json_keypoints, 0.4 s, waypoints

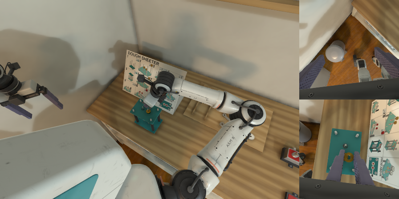R 453 -231 233, 32 25 -91, 63 -78 1, 24. L 509 223 348, 0 0 -100, 0 -100 0, 128. Base. Camera 44 -180 890, 54 -8 -84, -30 -95 -10
{"right": {"points": [414.3, -260.8, 342.7, 438.9, -213.9, 232.9, 466.2, -247.8, 233.1]}, "left": {"points": [509.0, 222.6, 468.1, 509.0, 148.6, 348.0, 509.0, 296.6, 348.1]}, "base": [0.0, 0.0, 0.000]}

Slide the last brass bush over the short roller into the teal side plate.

{"right": {"points": [421.9, -239.0, 330.5, 453.1, -200.3, 220.7, 466.2, -216.1, 220.8]}, "left": {"points": [508.8, 222.5, 468.4, 508.8, 148.4, 348.4, 508.8, 296.4, 348.3]}, "base": [-0.1, 0.0, 0.000]}
